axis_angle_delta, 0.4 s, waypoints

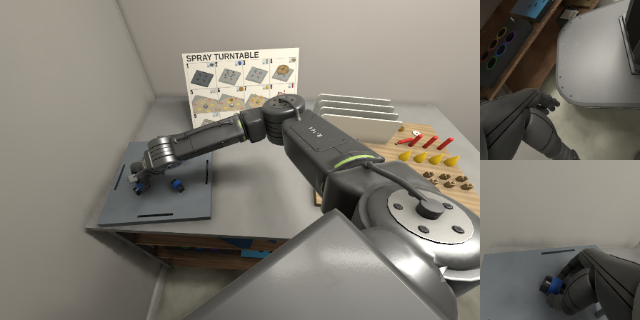R 528 58 868, -11 36 -93, 96 29 0, 13, tips 12 22 104, 12 58 105, 6 38 52, -8 35 48, -18 35 44. L 110 258 432, -30 35 -89, -57 68 46, 81, tips 13 10 103, 18 -89 104, 3 -90 105, -11 -90 102, -24 -88 86. Base. Head -32 52. Camera 117 -39 1375, 52 -33 -79, -53 -85 0

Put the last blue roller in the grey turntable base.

right position: -0.1 0.0 0.7; gripper: 1.9; thumb: 0.0 -0.6 0.0; index: 0.0 0.5 0.0; middle: 0.0 0.0 0.2; ring: 0.0 0.0 0.1; little: 0.0 0.0 0.1
left position: 0.0 0.0 0.0
base: 0.0 0.0 0.0
